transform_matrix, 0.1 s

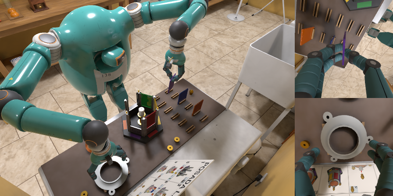R 535 -286 87, -1 1 -100, 0 100 1, 104, tips 0 -61 145, 12 60 147, -12 60 147. L 414 161 191, 0 0 -100, -94 -34 0, 0, tips 0 7 145, 12 -7 146, -12 -7 146. Base. Camera 847 -362 777, -51 44 -74, 65 76 0
right matrix: -1.000 0.002 -0.010 0.535 0.002 1.000 0.012 -0.286 0.010 0.012 -1.000 0.087; gripper: 0.104; thumb: 0.000 -0.061 0.145; index: 0.012 0.060 0.147; middle: -0.012 0.060 0.147
left matrix: 0.340 -0.941 0.002 0.414 -0.941 -0.340 0.005 0.161 -0.004 -0.004 -1.000 0.191; gripper: 0.000; thumb: 0.000 0.007 0.145; index: 0.012 -0.007 0.146; middle: -0.012 -0.007 0.146
base: 0.000 0.000 0.000

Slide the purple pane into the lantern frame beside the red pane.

right matrix: -1.000 0.002 -0.009 0.535 0.001 1.000 0.012 -0.286 0.009 0.012 -1.000 0.087; thumb: 0.000 -0.061 0.146
left matrix: 0.637 -0.771 0.000 0.423 -0.771 -0.637 0.003 0.110 -0.002 -0.002 -1.000 0.224; thumb: 0.000 -0.021 0.126; index: 0.012 0.016 0.134; middle: -0.012 0.014 0.134
